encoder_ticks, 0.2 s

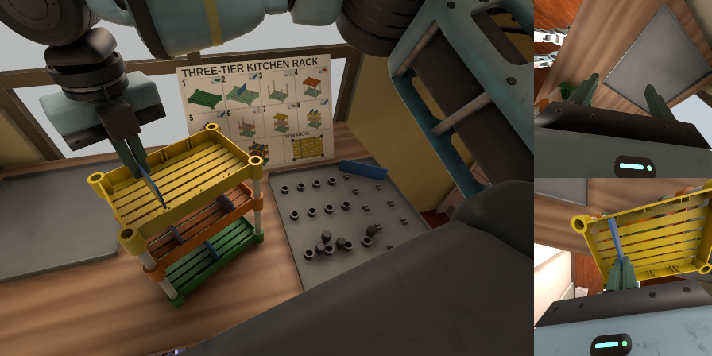R joints 129 6 -101 84 119 -86 56, 425 31 299, 0 0 -100, 30 -95 0, 2. L joints 113 49 -87 82 -84 102 -38, 520 339 274, 0 0 -100, 95 30 1, 80. Torso joints 503. Base. Camera 106 -33 545, 64 -29 -71, -41 -91 0
3518,2117,900,3001,3398,1068,2691,2,3333,2601,1054,2978,1093,3212,1612,80,503,0,0,2048

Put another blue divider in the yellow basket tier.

3514,2117,884,3012,3396,1089,2694,0,3333,2601,1054,2978,1093,3212,1613,80,503,0,0,2048
